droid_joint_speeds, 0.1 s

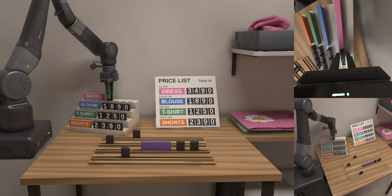R joints -43 33 97 0 50 -118, 422 252 942, 0 0 -100, 31 95 0, 21. Torso joints 465. Base. Camera 572 -1167 1225, 2 98 -20, 100 -3 -1

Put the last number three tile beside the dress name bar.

[0.00, 0.01, 0.01, 0.00, -0.01, 0.00, 0.75, 0.001, 0.000, 0.000, 0.00]
